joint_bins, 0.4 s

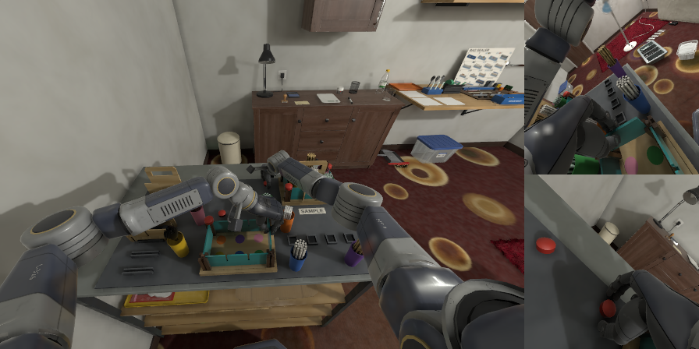R joints 10 70 -81 29 58 -42 24, 739 -137 23, 0 0 -100, 100 6 0, 44, tips 15 17 124, 24 76 125, 6 76 125, -10 40 66, -21 39 59. L joints 17 75 -88 85 95 -57 -32, 427 -89 128, -2 -4 -100, 6 100 -4, 0, tips 15 -38 124, 24 -51 126, 7 -52 125, -10 -43 56, -22 -42 51. Torso joints 598. Base. Camera 118 -14 646, 73 -12 -67, -16 -99 0

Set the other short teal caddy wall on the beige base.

128 128 128 128 128 128 128 115 128 128 128 128 128 128 128 128 128 128 128 128 128 128 128 127 115 123 121 122 134 118 0 128 128 128 128 128 128 128 128 128 128 128 128 128 128 128 128 128 128 128
